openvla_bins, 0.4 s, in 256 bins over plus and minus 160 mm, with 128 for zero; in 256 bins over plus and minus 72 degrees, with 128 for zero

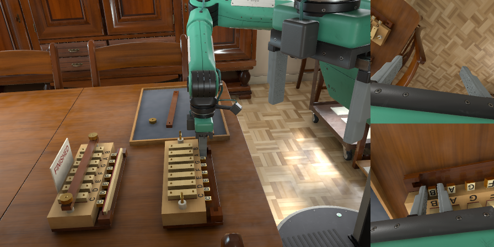R 51 79 963, 2 87 48, 3 48 -87, 20. L 154 -16 404, 6 87 48, 48 40 -78, 110. Base. Camera 576, -6 -88 -48

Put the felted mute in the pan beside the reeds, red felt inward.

127 105 121 128 130 131 46 128 128 128 128 128 128 255 128 128 128
